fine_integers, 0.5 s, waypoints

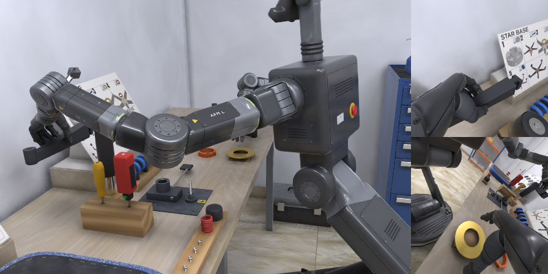R 366 -135 88, -2 5 -100, -31 95 6, 96, tips 15 -19 119, 21 110 122, 4 113 121, -13 113 118, -27 107 101. L 528 556 253, 10 -46 -88, -98 -21 -1, 26, tips 16 -26 124, 20 -68 126, 4 -67 125, -13 -65 121, -28 -64 109. Base. Camera -448 1118 591, 60 -74 -32, -79 -62 -4
36625,-13550,8783,4860,-30932,-855,9600,1538,-1882,11942,2109,10999,12244,411,11339,12129,-1277,11336,11768,-2743,10682,10052,52829,55592,25283,21636,-17496,5521,2642,1612,-2628,12403,2019,-6846,12558,386,-6695,12481,-1272,-6472,12137,-2797,-6433,10927,0,0,0

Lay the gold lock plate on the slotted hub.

36599,-11440,6151,5667,-30850,-878,9600,1553,-2709,11406,2101,12320,11350,386,12134,11622,-1277,12136,11268,-2823,11522,9430,52797,55552,25408,21634,-17504,5532,1194,1896,-5806,11107,2041,-5228,12130,473,-5883,12197,-1226,-5984,11983,-2788,-6498,10928,7,-8,-1
